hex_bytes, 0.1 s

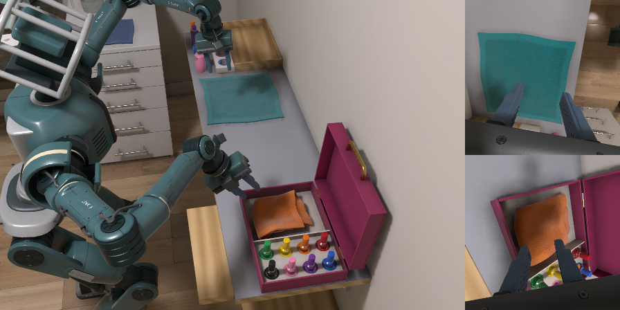R 38 982 859, 58 81 10, 79 -59 14, 34. L -47 927 1333, 14 99 2, -99 14 0, 50. Base. Camera 1910, 0 70 71, 100 1 0

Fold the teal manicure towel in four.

8838497B88AE807802A2D8008008008008008008B8800800800
